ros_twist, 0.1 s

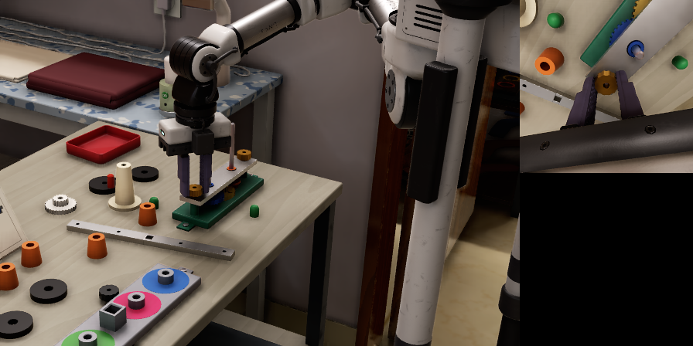R 584 137 67, 0 0 -100, -34 -94 0, 24. Base. Camera -397 1015 716, 62 -66 -43, -71 -70 4

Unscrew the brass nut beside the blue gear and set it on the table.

twist: {linear: {x: 0.000, y: 0.000, z: 0.000}, angular: {x: -0.01, y: -0.01, z: 2.01}}
gripper: {position: 0.000}
cmd_vel: {linear: {x: 0.000, y: 0.000}, angular: {z: 0.00}}
